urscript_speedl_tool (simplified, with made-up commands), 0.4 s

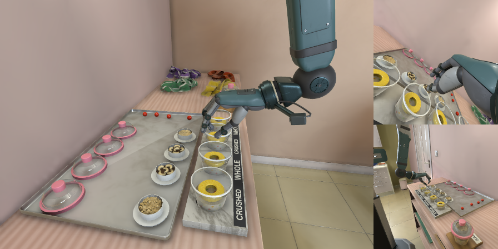R 60 240 429, -47 88 10, -86 -48 18, 15, tips 15 29 126, 24 67 128, 6 52 120. Base. Camera 375, -1 46 89, 100 2 0

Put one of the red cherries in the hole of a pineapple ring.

speedl(in_tool([0.000, 0.000, 0.000, 0.00, 0.00, 0.00]), a=5)
rq_move(70)
set_thumb([0.002, -0.071, -0.010])
set_index([-0.015, 0.064, -0.011])
set_middle([0.002, -0.007, -0.082])
set_base([0.000, 0.000, 0.000])
